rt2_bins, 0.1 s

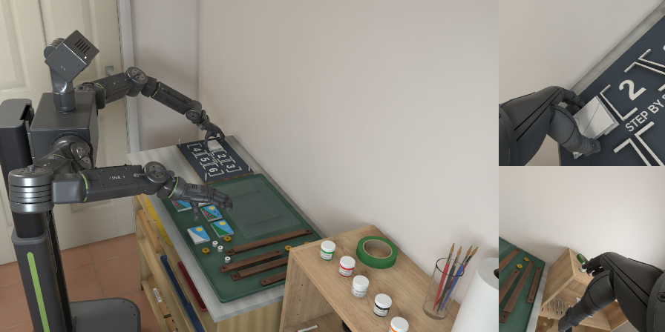R 463 -389 1157, 42 -4 -91, 90 -8 42, 81, tips 13 -10 103, 18 89 104, 3 90 105, -11 90 102, -24 88 86. L 591 503 868, -2 0 -100, -96 -26 2, 59, tips 13 -3 105, 20 -75 106, 6 -75 106, -9 -36 48, -18 -34 44. Base. Camera 296 -1507 2000, 19 83 -52, 98 -19 6

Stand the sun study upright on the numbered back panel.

0 128 128 128 128 128 128 0 128 128 128 128 128 128 128 128 128 128 128 128 128 128 128 128 126 135 128 128 128 66 128 128 128 128 128 128 128 128 128 128 128 128 128 128 129 128 128 128
